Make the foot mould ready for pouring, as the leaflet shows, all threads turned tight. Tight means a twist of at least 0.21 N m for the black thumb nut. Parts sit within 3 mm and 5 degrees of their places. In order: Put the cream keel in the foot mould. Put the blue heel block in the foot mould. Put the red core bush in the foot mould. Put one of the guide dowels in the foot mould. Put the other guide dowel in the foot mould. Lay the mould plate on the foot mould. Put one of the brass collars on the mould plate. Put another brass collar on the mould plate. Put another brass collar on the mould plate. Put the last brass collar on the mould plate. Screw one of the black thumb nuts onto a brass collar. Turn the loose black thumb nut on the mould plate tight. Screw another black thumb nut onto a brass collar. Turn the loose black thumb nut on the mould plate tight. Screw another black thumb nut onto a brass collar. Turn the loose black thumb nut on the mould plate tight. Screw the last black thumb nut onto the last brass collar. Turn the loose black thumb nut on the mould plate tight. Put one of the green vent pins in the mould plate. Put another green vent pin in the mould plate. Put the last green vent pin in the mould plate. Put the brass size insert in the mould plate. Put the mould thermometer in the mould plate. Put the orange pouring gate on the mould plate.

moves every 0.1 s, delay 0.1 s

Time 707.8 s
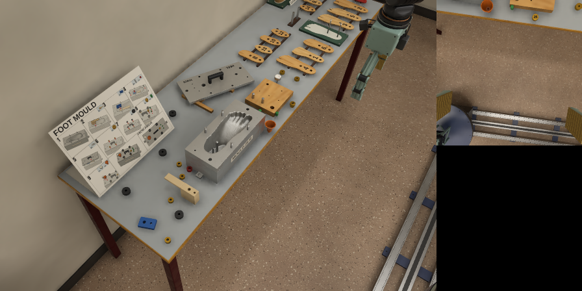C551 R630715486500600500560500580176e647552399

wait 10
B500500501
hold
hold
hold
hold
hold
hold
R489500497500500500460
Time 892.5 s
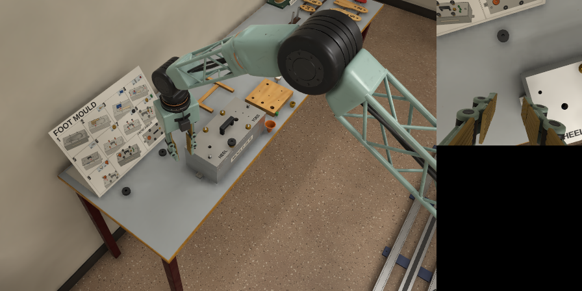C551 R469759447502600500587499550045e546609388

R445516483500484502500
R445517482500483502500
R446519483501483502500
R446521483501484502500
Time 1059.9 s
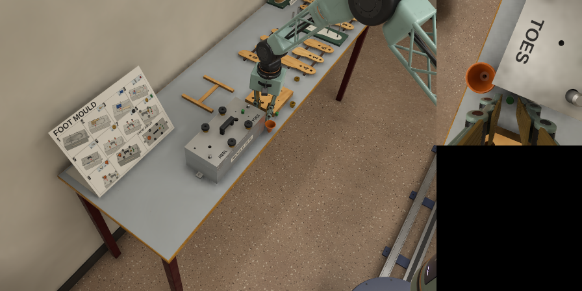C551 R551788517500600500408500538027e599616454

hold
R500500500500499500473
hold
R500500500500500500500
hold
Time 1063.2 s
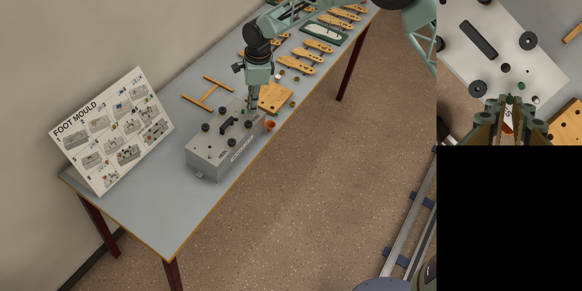C551 R536756499500600500497500600011e596594435

R500501500500501500500
hold
hold
R500500500
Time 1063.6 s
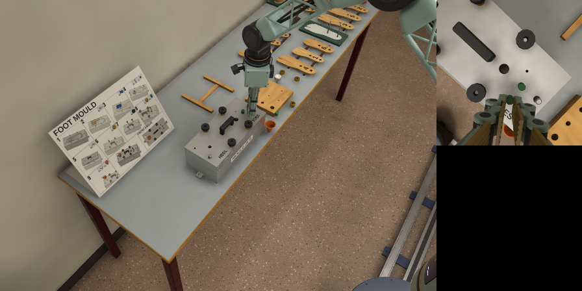C551 R536759499500600500504500600011e596594436

R499501500
R500502500
R500503500
R500504500
R500505500
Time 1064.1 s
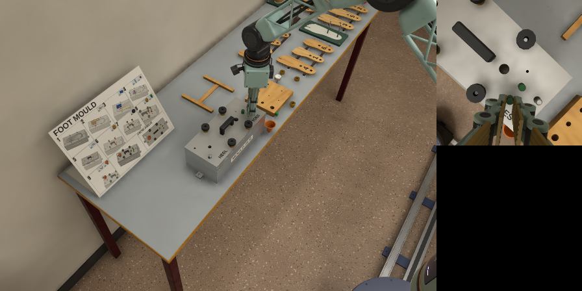C551 R536759499500600500504500600011e596595436

R500506500
R500507500
R500507500
R500505500
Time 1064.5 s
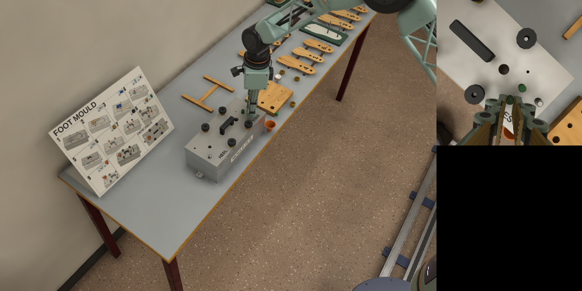C551 R536762499500600500504500600011e595596436

R500502500
hold
hold
R500501500500500500510
hold
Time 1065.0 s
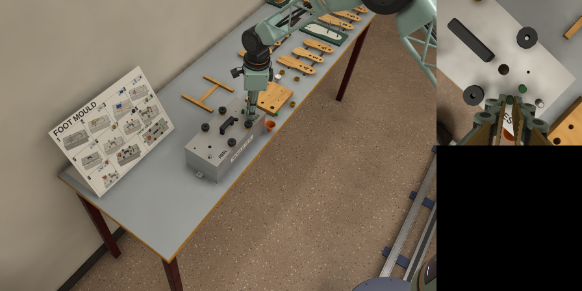C551 R536763499500600500503500600011e595597437

hold
R500500500
hold
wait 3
R501488500500501500500
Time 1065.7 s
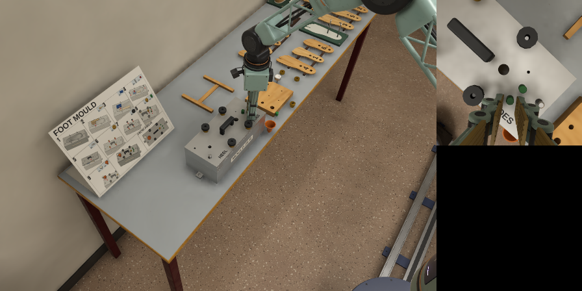C551 R536763499500600500503500600022e595597437

R503478502500503500500
R512471508500509500500
R523477516500514500505
R533492524499518500500
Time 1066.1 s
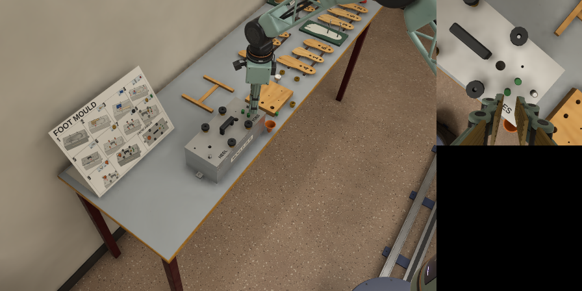C551 R539755501500600501512499599022e598592435

R538507527499519500500
R539522528499519499500
R539526526500519499500
R536529525501519500500
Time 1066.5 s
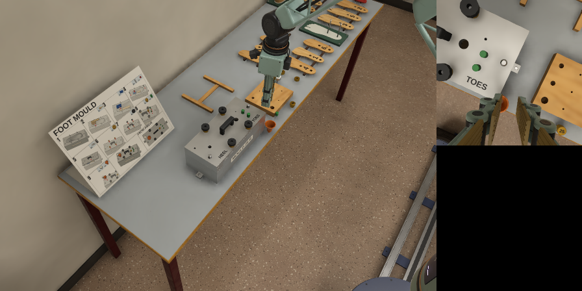C551 R554758512500600499538501593027e606592443

R534533524501518500500
R529535519501517499500
R521536514501515499500
R512530508501511499500
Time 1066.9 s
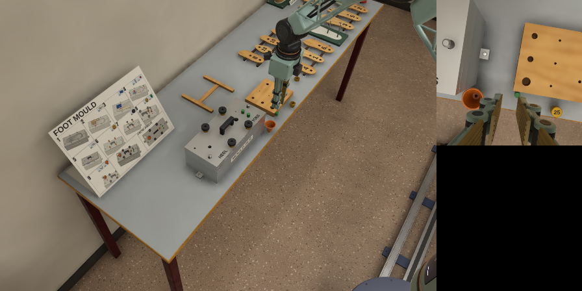C551 R567772521500600499560501580027e612600453

R506522504501507500500
R502512501
R501505501501501500500
hold
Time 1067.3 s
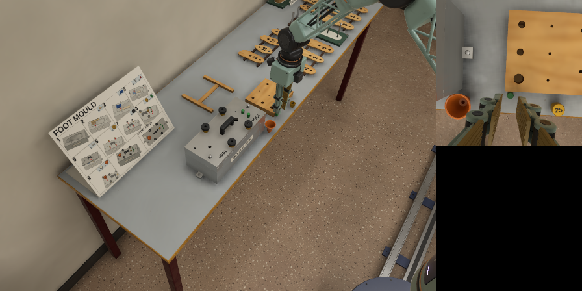C551 R569780523499600499567501574027e612607457

R500499500
hold
hold
R500508500
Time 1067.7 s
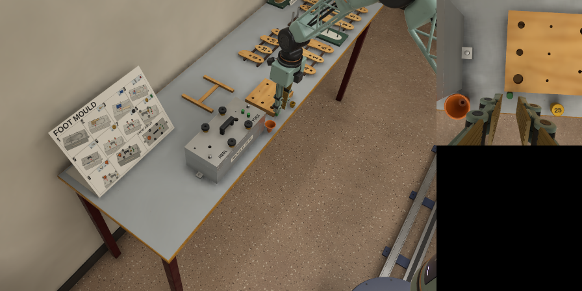C551 R569779523500600500567500574027e612606457

R500514500
R500516500
R499511500
R500508499
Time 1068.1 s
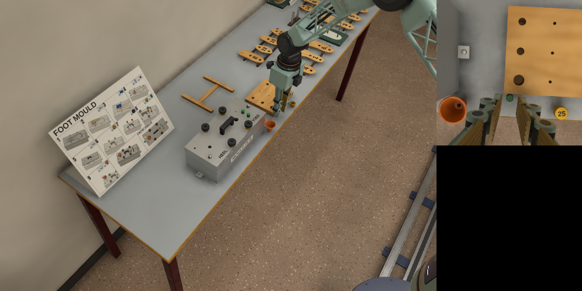C551 R569784523500600500567500574027e611609459

R500508500
R500506500
R500504500
R500503500
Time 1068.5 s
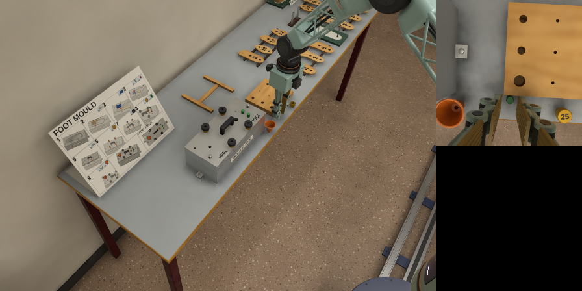C551 R569787523500600500567500574027e610612459

hold
R500501500
hold
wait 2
R500500500500500500473
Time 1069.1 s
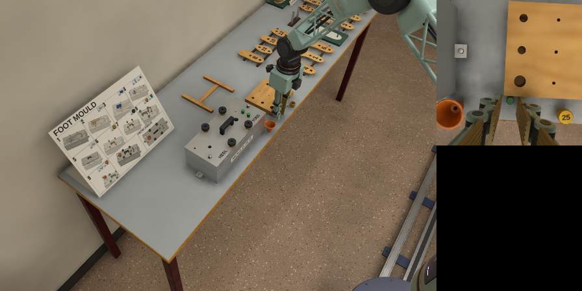C551 R569788523500600500567500574027e610612460

hold
hold
hold
hold
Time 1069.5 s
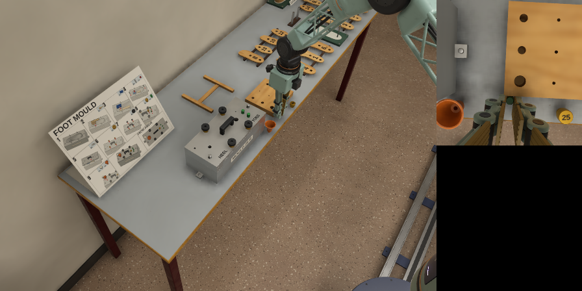C551 R569788523500600500567500574011e610612460

hold
R500494500
R499483500
R495469498
R489459496
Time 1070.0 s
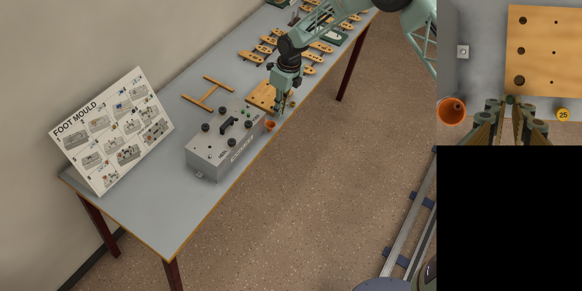C551 R569785523499600500567500574011e611610459

R480457493500498499500
R471458490499494499500
R463462487499490499500
R459467485499488499500
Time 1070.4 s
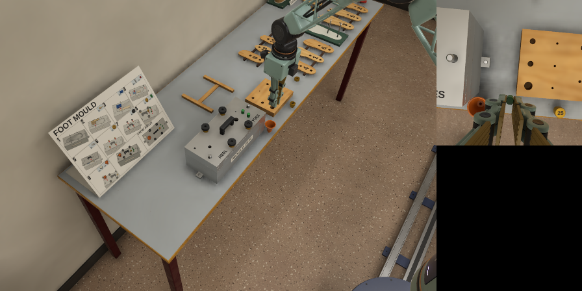C551 R560766519500600500563500578011e610600451

R455469484500487500500
R454472483500488501500
R454475483499488501500
R453479482499488501500
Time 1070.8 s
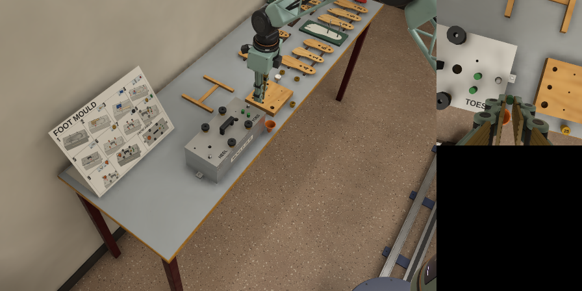C551 R542754512500600501548499588011e602596442

R455491483499488500500
R462509486500489501500
R474523491500491501500
R487526496500494502500
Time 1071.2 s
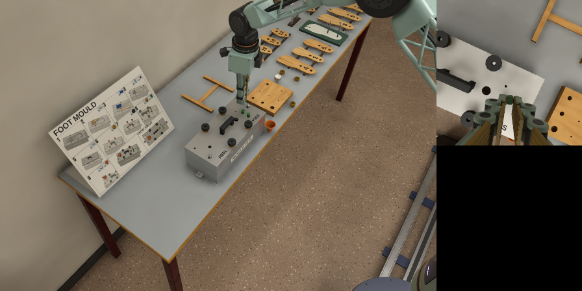C551 R525752506501600500533500594011e593599437

R496518498500497502500
R500510500
hold
hold
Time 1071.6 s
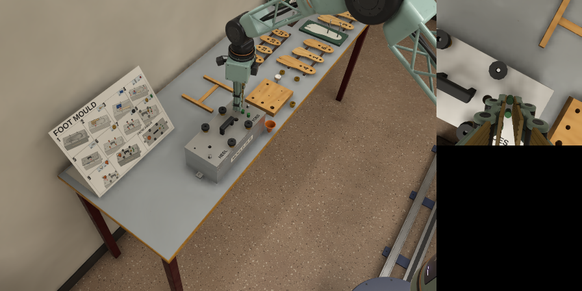C551 R523758505500600500530500596011e590604438

hold
R500501500
R500502500
R500503500
R500503500
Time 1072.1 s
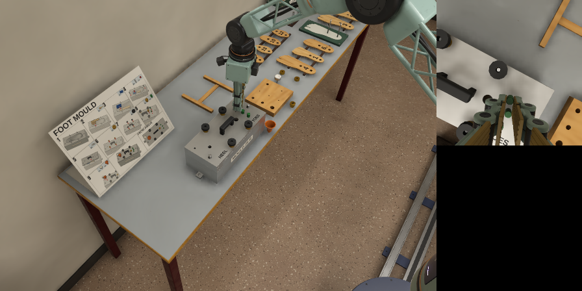C551 R523759505500600500530500596011e590604438

R500503500
R500504500
R500506500
R500508500
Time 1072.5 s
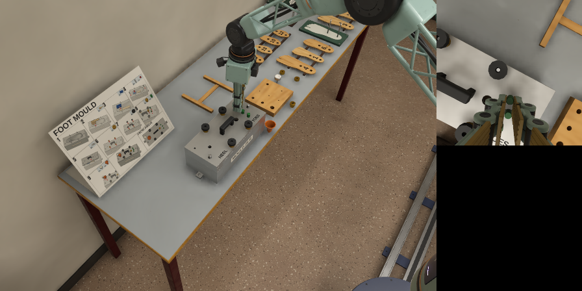C551 R523760505500600500530500596011e590604438

R500507500
R500505500
hold
hold
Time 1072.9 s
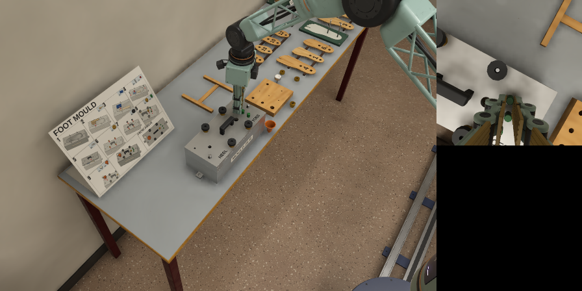C551 R523763505500600500530500596011e589606439

R500501500500500500510
hold
R500500500
hold
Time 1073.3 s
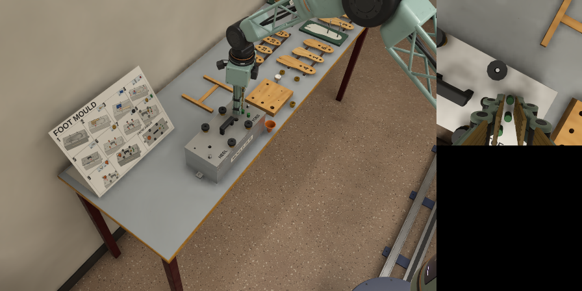C551 R523763505500600500530500596022e589606439

hold
hold
R500489499
R502477501
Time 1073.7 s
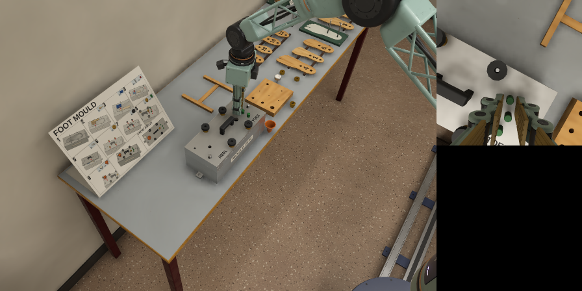C551 R523763505500600500530500596022e589606439

R513470507500501500500
R526475515500502500500
R539489521499503500500
R546502524499503500517
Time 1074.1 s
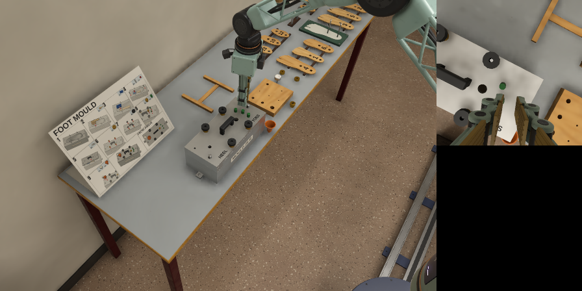C551 R530752509499600501531500595022e594599438

R549514526499504499500
R548517526500504499500
R548518525500504499500
R547519526501503499500
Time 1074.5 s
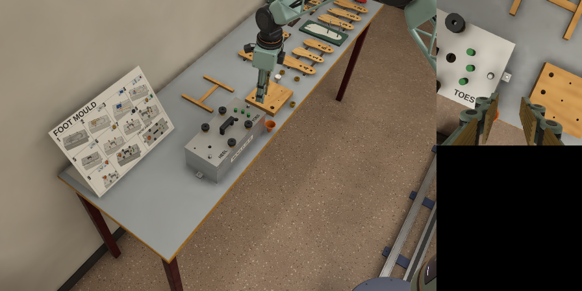C551 R547756518499600499536501593039e604598446

R547520525501503499500
R546522524501504499500
R546524524500504499500
R544525524500503499500
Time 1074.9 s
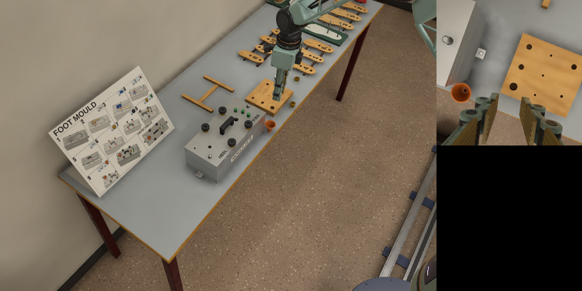C551 R569766530499600499541501591039e614601455

R540527522501503500500
R534526518501503500500
R524524512501503499500
R513519508
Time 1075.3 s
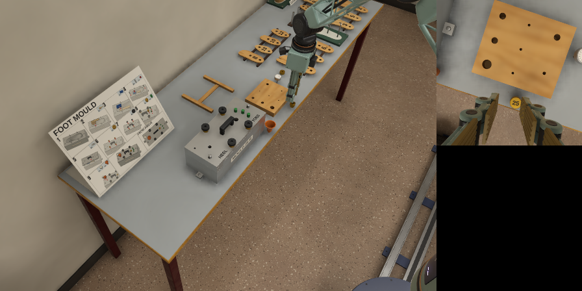C551 R584777538499600499545502589039e623608464

R506511503
hold
hold
hold
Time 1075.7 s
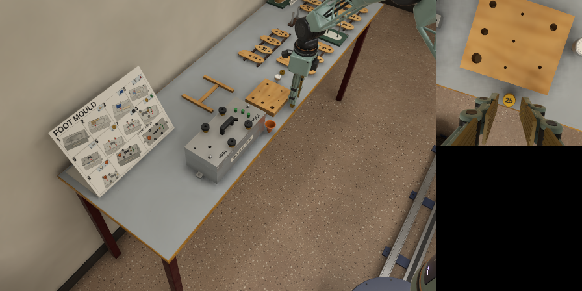C551 R587781540500600499546501589039e624611467

R499508500
R499516500
R500518500
R500512500
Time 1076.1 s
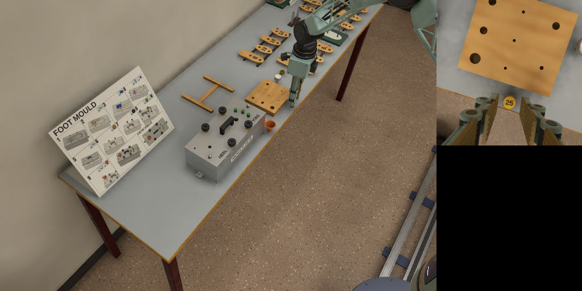C551 R586785540500600499546500589039e623613468

R500507500
R500506500
hold
R500501500
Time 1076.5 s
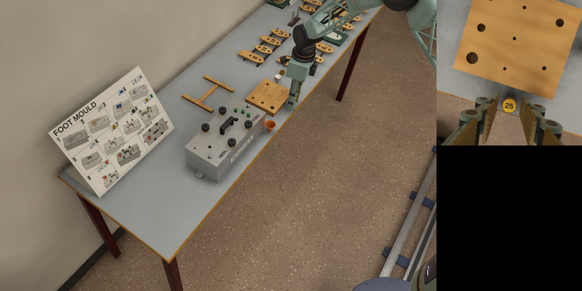C551 R587788540500600500546500589039e622616469

R500501500
hold
hold
hold
R500500500500500500476
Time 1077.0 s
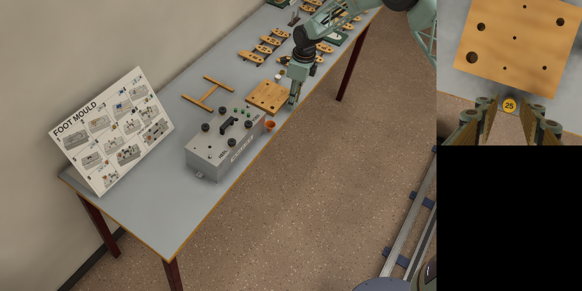C551 R587788540500600500546500589039e622616469

hold
hold
hold
hold
